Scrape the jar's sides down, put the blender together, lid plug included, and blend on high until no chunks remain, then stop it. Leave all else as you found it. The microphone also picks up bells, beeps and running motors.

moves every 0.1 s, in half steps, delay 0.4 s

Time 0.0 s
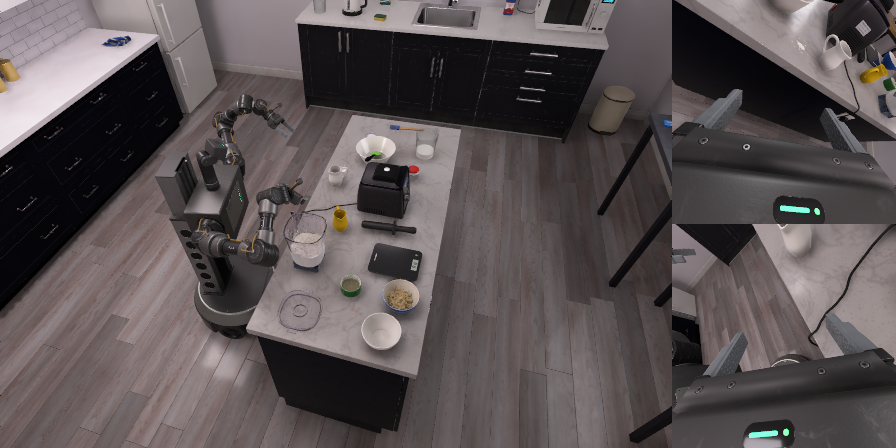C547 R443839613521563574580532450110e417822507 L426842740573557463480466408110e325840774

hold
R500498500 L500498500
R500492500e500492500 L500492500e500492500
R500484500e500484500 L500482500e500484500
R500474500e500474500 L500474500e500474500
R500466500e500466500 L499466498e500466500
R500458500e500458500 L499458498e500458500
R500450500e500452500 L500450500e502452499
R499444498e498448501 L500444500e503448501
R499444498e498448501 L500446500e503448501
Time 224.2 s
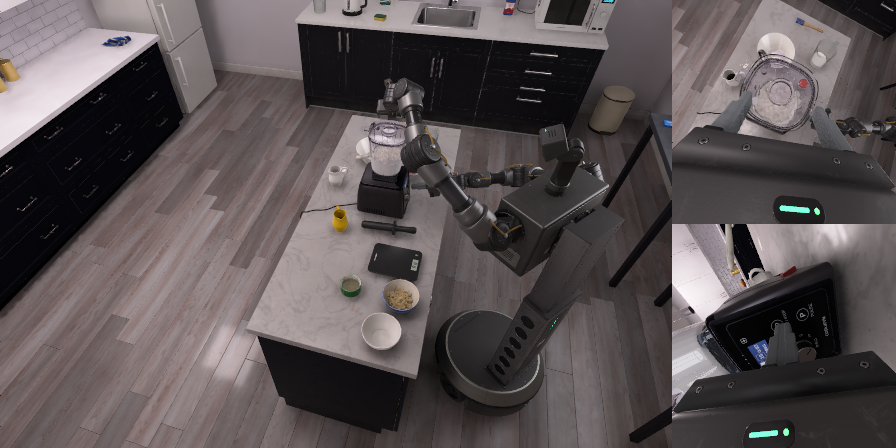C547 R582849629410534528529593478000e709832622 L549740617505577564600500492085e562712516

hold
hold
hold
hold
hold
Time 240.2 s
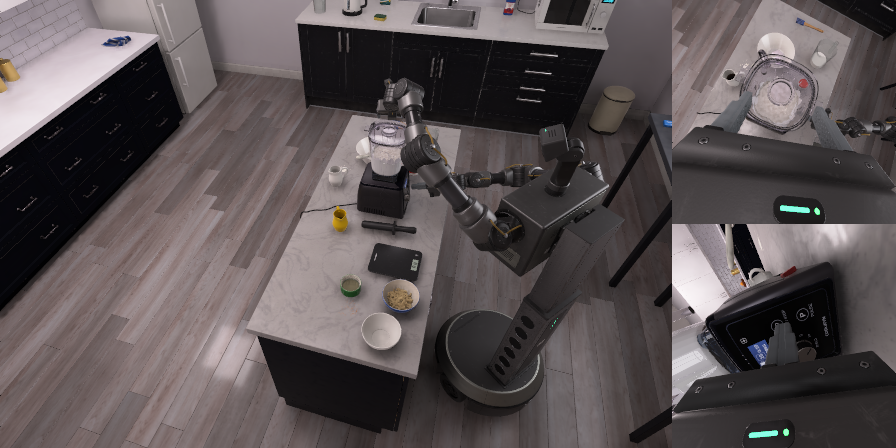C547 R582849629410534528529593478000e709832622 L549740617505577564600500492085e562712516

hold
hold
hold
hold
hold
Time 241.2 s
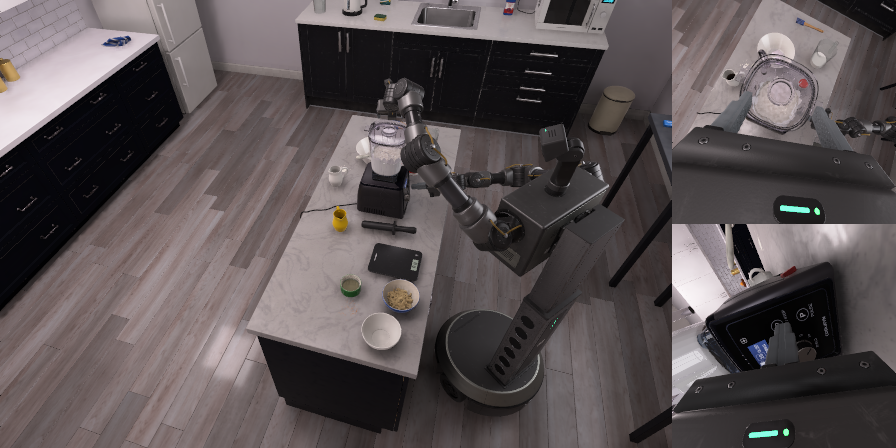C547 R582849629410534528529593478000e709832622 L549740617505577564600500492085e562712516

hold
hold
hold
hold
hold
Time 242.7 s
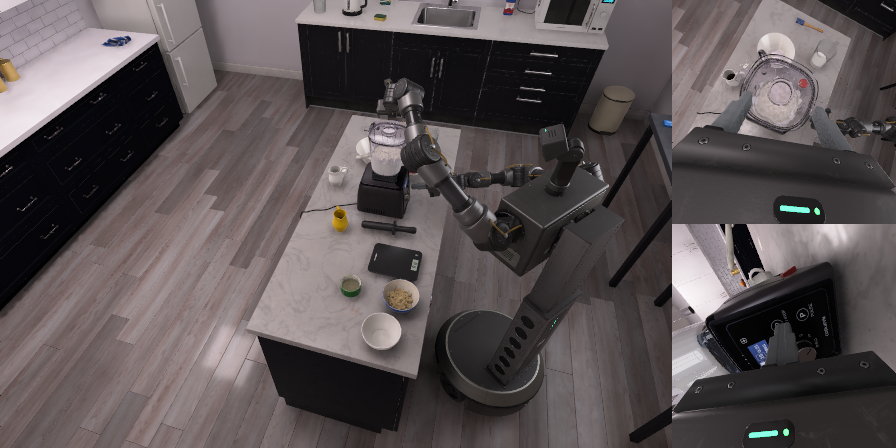C547 R582849629410534528529593478000e709832622 L549740617505577564600500492085e562712516

hold
hold
hold
hold
hold
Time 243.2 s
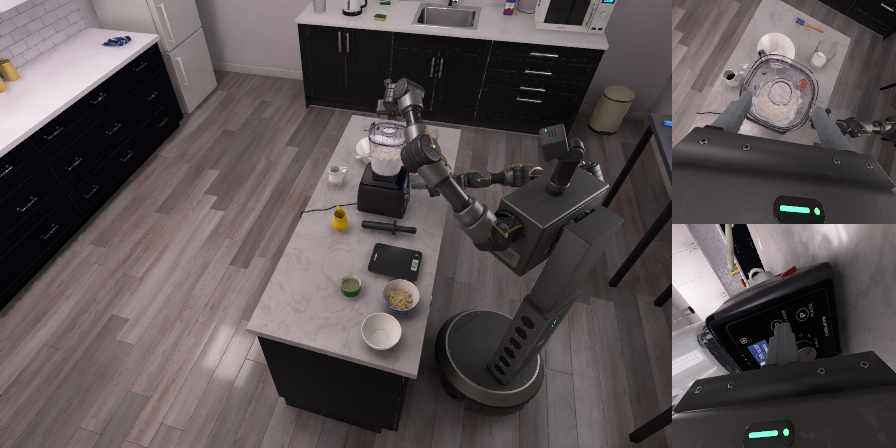C547 R582849629410534528529593478000e709832622 L549740617505577564600500492085e562712516

hold
hold
hold
hold
hold
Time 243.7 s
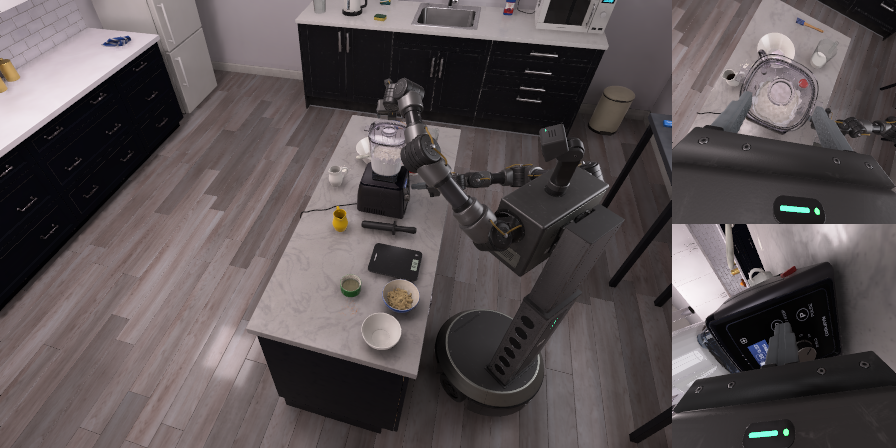C547 R582849629410534528529593478000e709832622 L549740617505577564600500492085e562712516

hold
hold
hold
hold
hold
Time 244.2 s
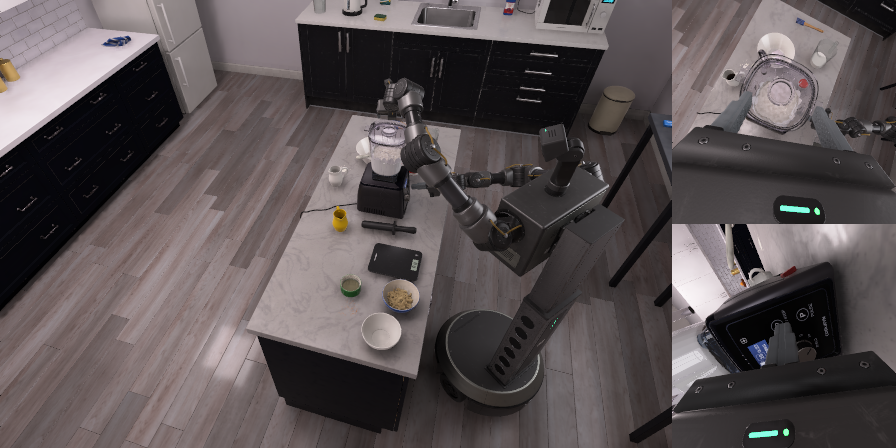C547 R582849629410534528529593478000e709832622 L549740617505577564600500492085e562712516

hold
hold
hold
hold
hold
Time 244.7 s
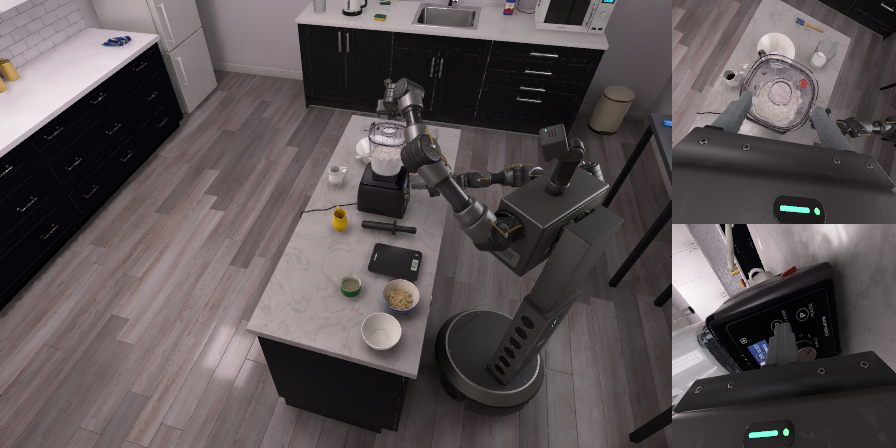C547 R582849629410534528529593478000e709832622 L549740617505577564600500492085e562712516

hold
hold
hold
hold
hold
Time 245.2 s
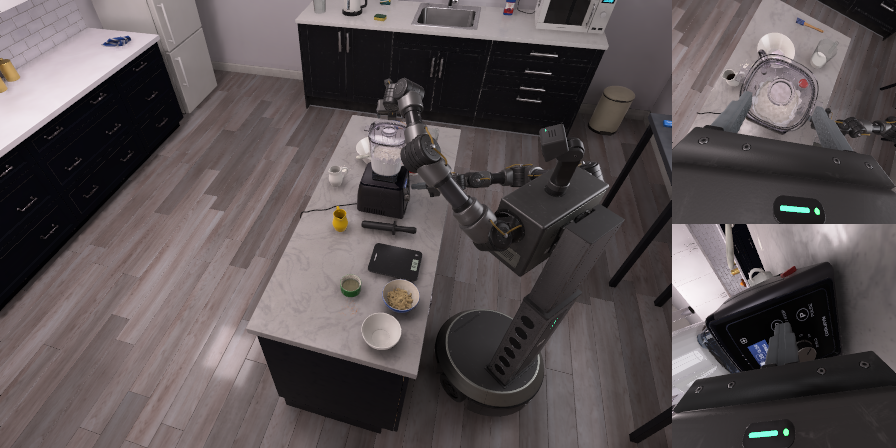C547 R582849629410534528529593478000e709832622 L549740617505577564600500492085e562712516

hold
hold
hold
hold
hold
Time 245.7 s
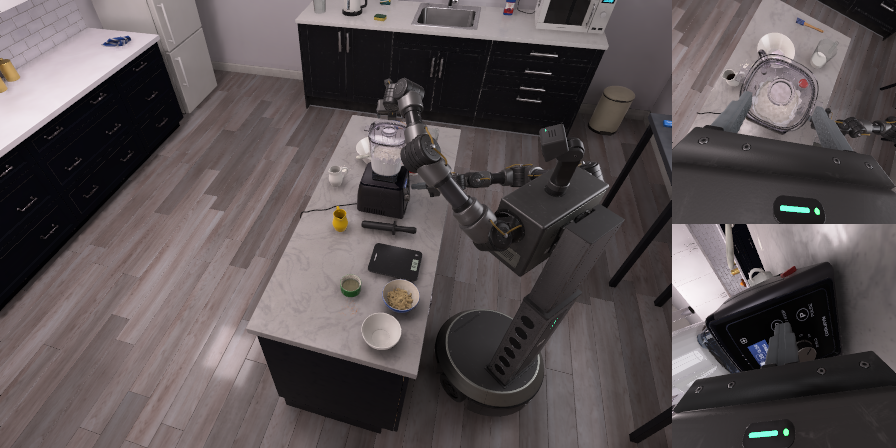C547 R582849629410534528529593478000e709832622 L549740617505577564600500492085e562712516

hold
hold
hold
hold
hold
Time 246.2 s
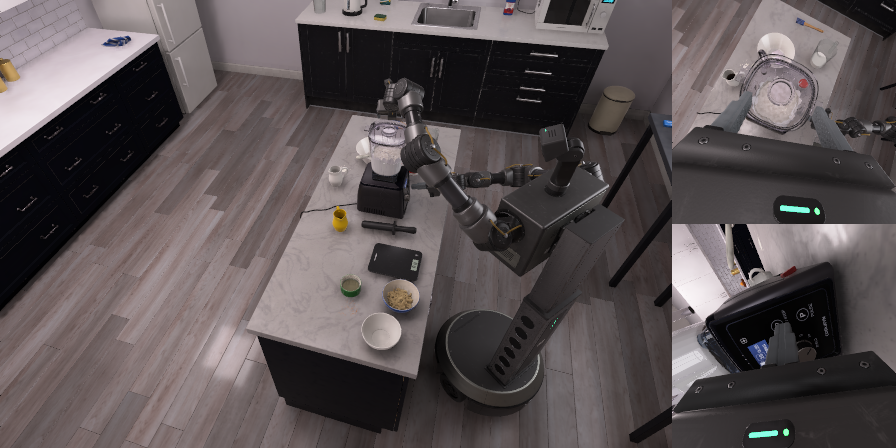C547 R582849629410534528529593478000e709832622 L549740617505577564600500492085e562712516

hold
hold
hold
hold
hold
